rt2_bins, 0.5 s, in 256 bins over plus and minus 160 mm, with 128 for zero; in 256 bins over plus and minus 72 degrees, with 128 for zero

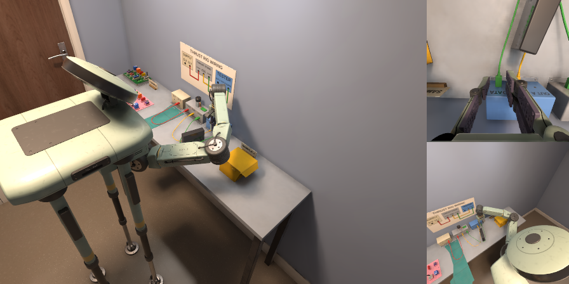R 701 -9 85, 2 0 -100, -3 100 0, 32. Base. Camera -142 -830 1044, 53 52 -67, 74 -67 5

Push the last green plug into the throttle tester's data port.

0 99 91 182 121 86 130 85 128 128 128
